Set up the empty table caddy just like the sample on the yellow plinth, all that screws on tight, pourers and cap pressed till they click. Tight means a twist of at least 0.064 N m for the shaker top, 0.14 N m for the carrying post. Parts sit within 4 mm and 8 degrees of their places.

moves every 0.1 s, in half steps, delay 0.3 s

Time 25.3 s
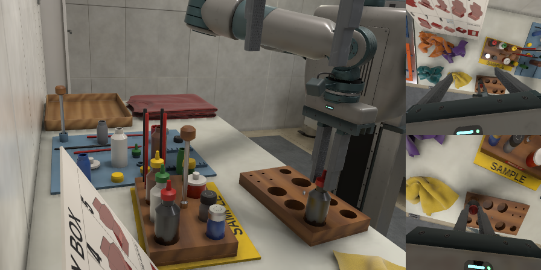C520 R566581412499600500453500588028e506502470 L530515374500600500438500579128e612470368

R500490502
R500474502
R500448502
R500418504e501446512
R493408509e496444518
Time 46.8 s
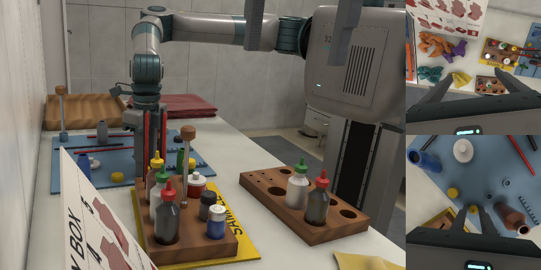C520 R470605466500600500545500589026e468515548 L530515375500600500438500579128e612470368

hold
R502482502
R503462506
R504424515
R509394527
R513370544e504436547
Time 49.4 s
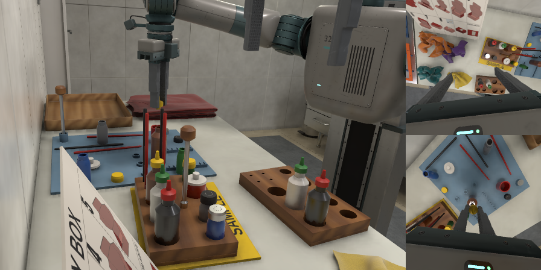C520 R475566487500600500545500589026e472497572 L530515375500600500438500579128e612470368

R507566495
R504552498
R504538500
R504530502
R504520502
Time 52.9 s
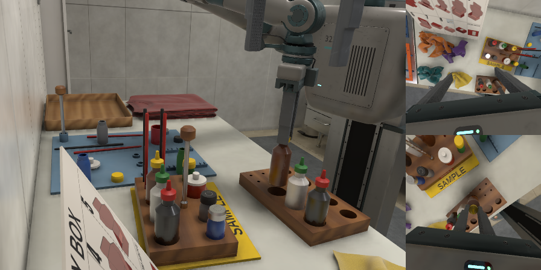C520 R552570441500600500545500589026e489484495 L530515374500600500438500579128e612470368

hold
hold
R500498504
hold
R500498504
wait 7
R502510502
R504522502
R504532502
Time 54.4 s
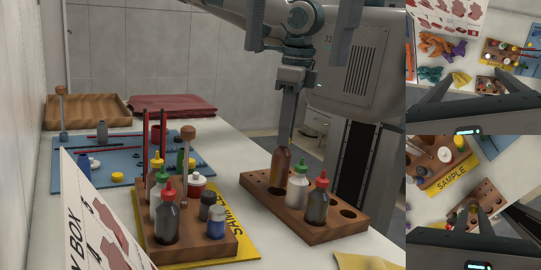C520 R552570441500600500545500589026e489484495 L530515374500600500438500579128e612470368

R504534502
R502532502
R502530502
R502528502
R500524502
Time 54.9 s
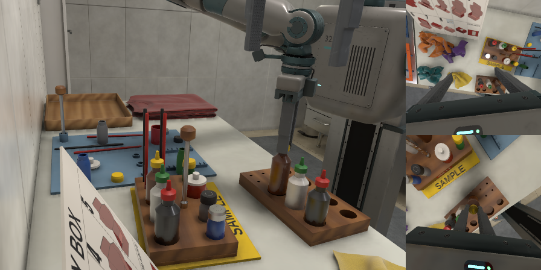C520 R552577441500600500545500589026e489488494 L530515374500600500438500579128e612470368

R500516502
R500508502
hold
hold
R502502502500500500515
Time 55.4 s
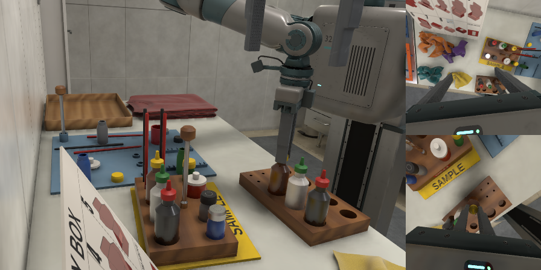C520 R552581441500600500545500589026e489491493 L530515374500600500438500579128e612470368

R502502502500500500512
hold
R500498502
R500494504
R500480504
R500458504
R500430504
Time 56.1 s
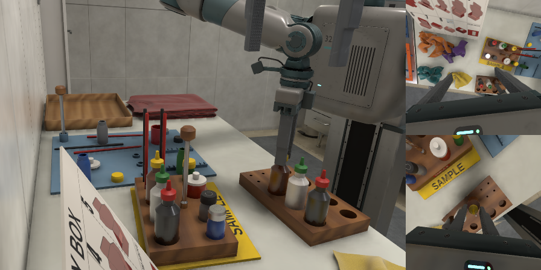C520 R552581441500600500545500589038e489492492 L530515374500600500438500579128e612470368

R497410508e503442527
R487418521500496500500
R475444539500490500500
R453480571500482500500
R432510599500476500512
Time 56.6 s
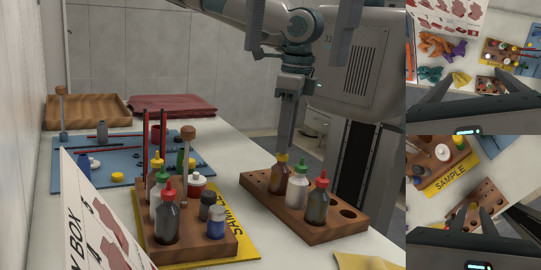C520 R552570442500600500545500589038e489483496 L530515374500600500438500579128e612470368

R415528619500472500500
R408538632500468500500e430544651
R407540636502466500500e436544664
R407542638502466500500e449544673
R407540638502466500500
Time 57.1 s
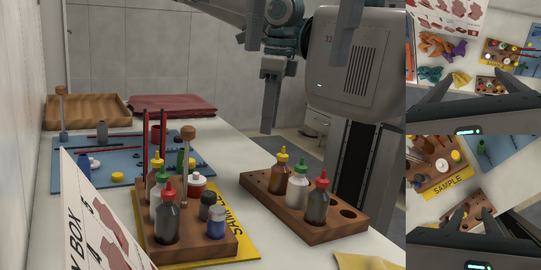C520 R540568458500600499532501595050e478486518 L530515374500600500438500579128e612470368

R405540638502466500500
R405542638502466502500
R407542638502466502500e506556702
R407542638502466502500e524552702
R407540638502466500500e543550698
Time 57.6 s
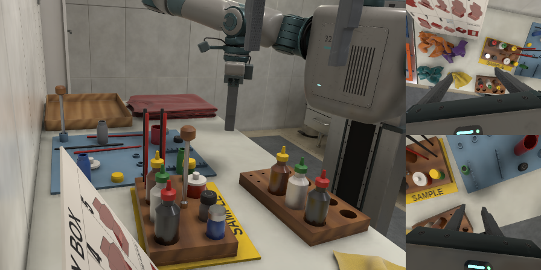C520 R521577485501600500508500600050e470497556 L530515374500600500438500579128e612470368

R407540636502468500500e558552690
R407542634502468500500e570550676
R415542623502470502500
R427544606502474502500
R447544576502482502500
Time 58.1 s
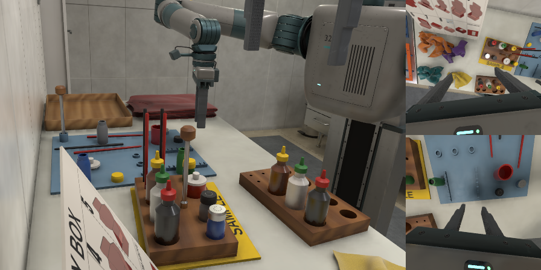C520 R501586513501600499484501599050e479508598 L530515375500600500438500579128e612470368

R466544546502488502500
R483530522
hold
R500504502
hold
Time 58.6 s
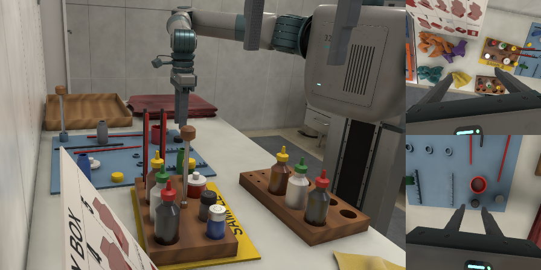C520 R489595530501600500470500595050e488514614 L530515375500600500438500579128e612470368

hold
hold
hold
hold
hold
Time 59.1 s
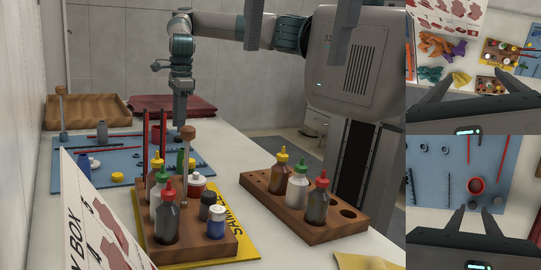C520 R488597531500600500469500595050e488514615 L530515375500600500438500579128e612470368

R504496497
hold
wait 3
R506508501
R512520499
R512536499
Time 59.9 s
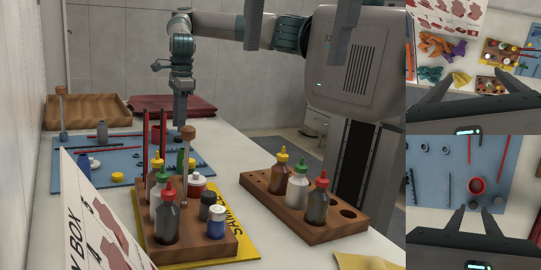C520 R488596531500600500469500595050e488514614 L530515375500600500438500579128e612470368

R508544501
R504544500
R504538500
R504524500
hold
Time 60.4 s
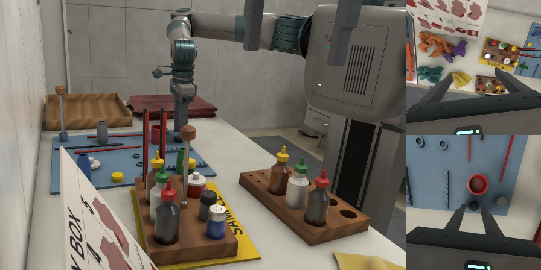C520 R490603531500600500469500595050e487516613 L530515375500600500438500579128e612470368

hold
R502500500500500500460
R502498500500500500460
R502498500500500500460
hold
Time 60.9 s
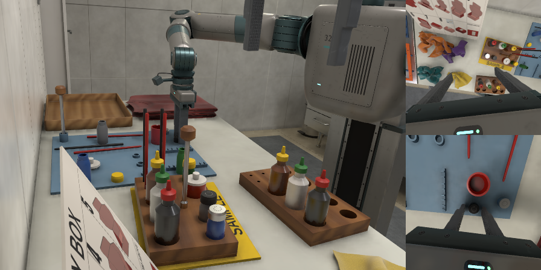C520 R490607531500600500469500595041e487517613 L530515375500600500438500579128e612470368

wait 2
R500480498
R496458498
R480424496
R461400491e502466500
R429398485
R404412478
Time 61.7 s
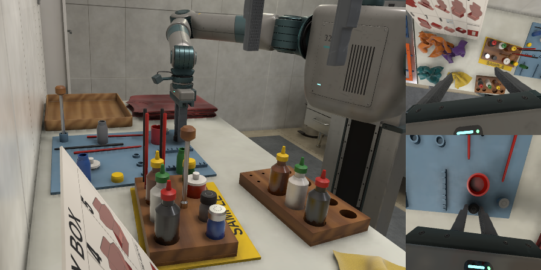C520 R489603531500600500469500595032e488516613 L530515375500600500438500579128e612470368

R376428473
R359440469
R349444468
R347446468e464470433
R345448467e463468425
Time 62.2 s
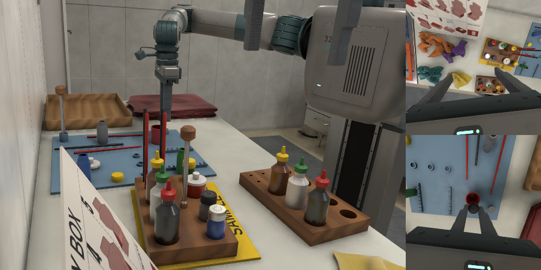C520 R471586527501600500469500595032e485510609 L530515375500600500438500579128e612470368

R347450468
R364460472
R386474476500500504500
R421496485
R451514490
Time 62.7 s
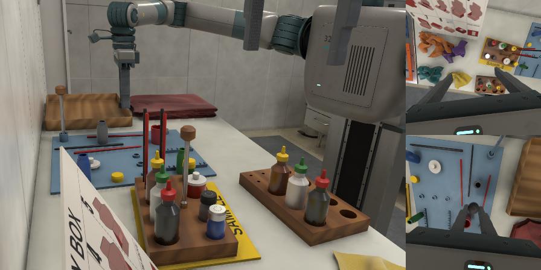C520 R440575520502600500469500595032e478504594 L530515375500600500438500579128e612470368

R476518495
hold
hold
hold
hold
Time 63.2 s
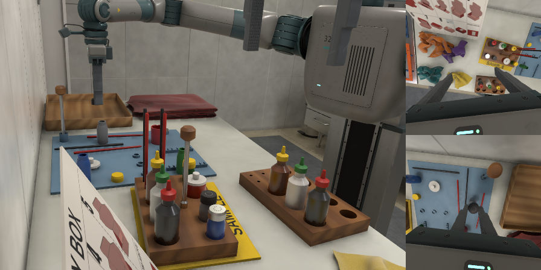C520 R426576518500600500469500595032e475505588 L530515375500600500438500579128e612470368

hold
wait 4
R512508501
R520520502
R524538503
R524550501
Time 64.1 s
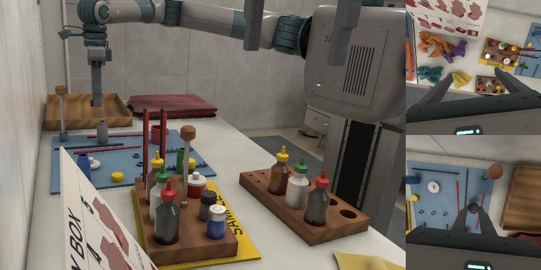C520 R426576518500600500469500595032e475505588 L530515375500600500438500579128e612470368

R518556500
R512552499
R506540501e497510494
R504530500
R502516500
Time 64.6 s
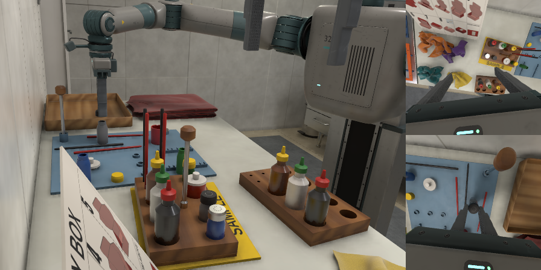C520 R430586518500600500469500595032e475509590 L530515375500600500438500579128e612470368

hold
hold
hold
R502504500500520500500
R502506498500544500500
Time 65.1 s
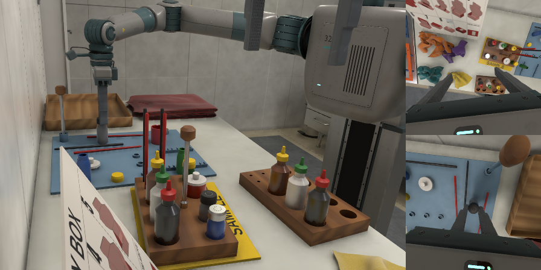C520 R430590518500600500469500595032e475509589 L530515375500600500438500579128e612470368

R502508498500582500500
R500508496500610500500
R500510496500630500500e495498487
R498510496500638500500
R498510498500642500500
R498508500500642500500
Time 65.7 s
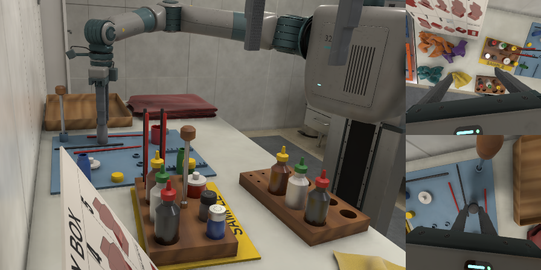C520 R430590518500600500514500599032e475509589 L530515375500600500438500579128e612470368

R498508500500644500500
R498508502500644500500e497496492
R498508502500644500500
R498508504500642500500
R498508504502642500500
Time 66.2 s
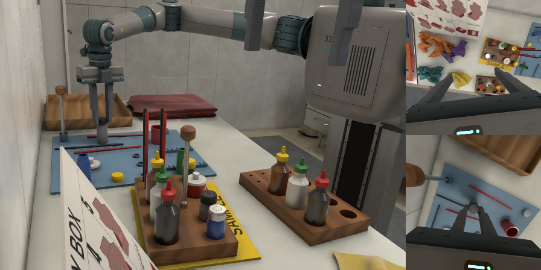C520 R429590517500600500590500543032e474509588 L530515375500600500438500579128e612470368

R498510504502642500500
R499508506502644500500e497498492
R499508506500644500500
R501508508500644500500
R501508508500644500500
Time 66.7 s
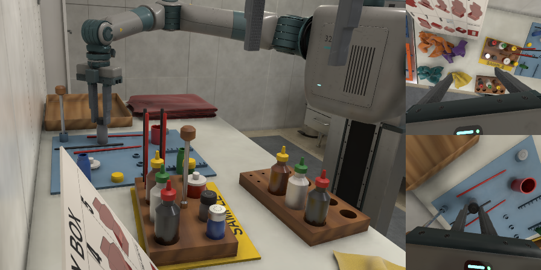C520 R428590517500600500585500448032e474508587 L530515375500600500438500579128e612470368

R503510508502644500500e498500496
R503510506502644498500e499496494
R505508507502642498500
R505508507500642498500
R507508505500642500500
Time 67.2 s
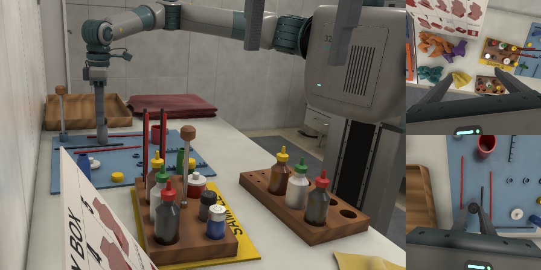C520 R428590518500600499502499400032e475507588 L530515375500600500438500579128e612470368

R507508505500640500500
R508508503500620498500e498500496
R506508503500592498500e497496492
R506508503500558498500
hold
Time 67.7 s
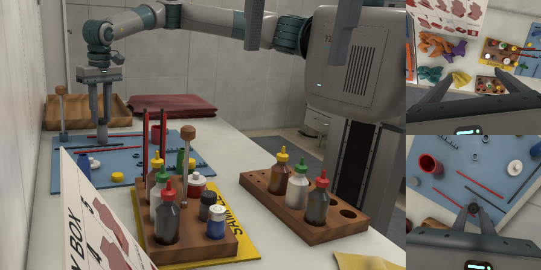C520 R428591519499600500418499443032e475507589 L530515375500600500438500579128e612470368

R504508500
hold
hold
hold
R504508500500500500514
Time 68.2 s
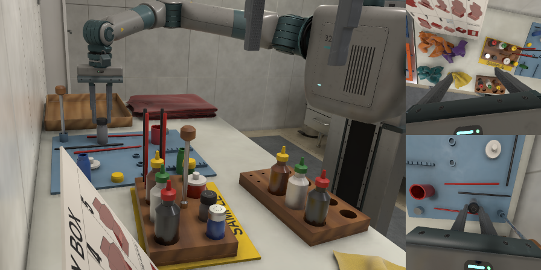C520 R429591519500600500404500473032e475506589 L530515375500600500438500579128e612470368

R504508500500500500512
hold
hold
R504494500500490500500
R504492500500470500500
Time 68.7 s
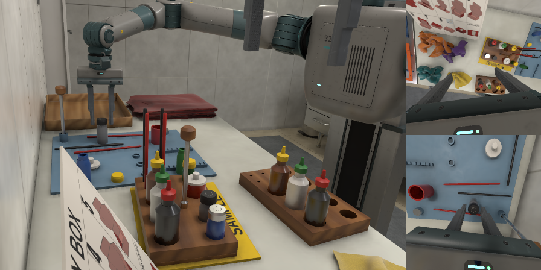C520 R428592519500600500404500473044e475506588 L530515375500600500438500579128e612470368

R500492500500438500500
R498490498500404500500
R498490498500380500500
R500490496500366500500e495500487
R500494496500362500500e495500487
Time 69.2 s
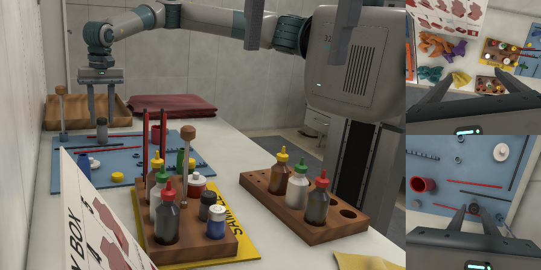C520 R428591519500600500415500447044e475507589 L530515375500600500438500579128e612470368

R500494496500360500500
R502496496500358500500
R502498496498358500500
R502498496498358500500e498504496
R504498497498358500500
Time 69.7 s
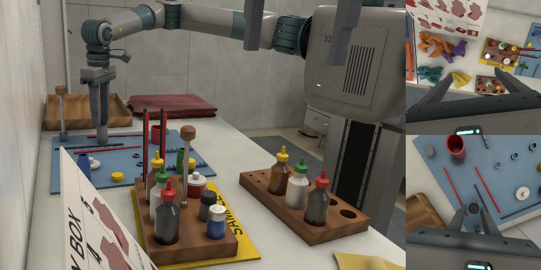C520 R428590518500600500495500400044e475507588 L530515375500600500438500579128e612470368

R505496495500358500500
R507498495500358500500
R506498497500358500500e499500494
R506498499498358500500
R508496501498360500500
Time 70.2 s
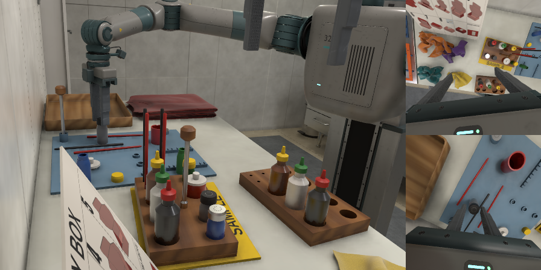C520 R428590517500600500581500442044e474508587 L530515375500600500438500579128e612470368

R506496499498360500500
R508496501500358500500
R508498501500358500500e498500496
R508498503500358500500
R506498503500358500500
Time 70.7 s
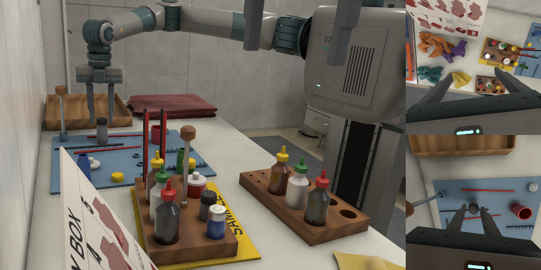C520 R429590517500600500593500536044e475509588 L530515375500600500438500579128e612470368

R505498505500358500500
R503498504500360500500
R503498504500372500500e498500496
R502496502500394500500
R502496500500426500460
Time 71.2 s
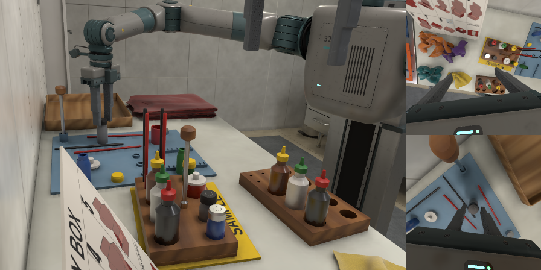C520 R430591518500600500520500598044e475510589 L530515375500600500438500579128e612470368

R502496500500458500460
R504498500500482500461
hold
R502500500500510500500
R502502500500530500500
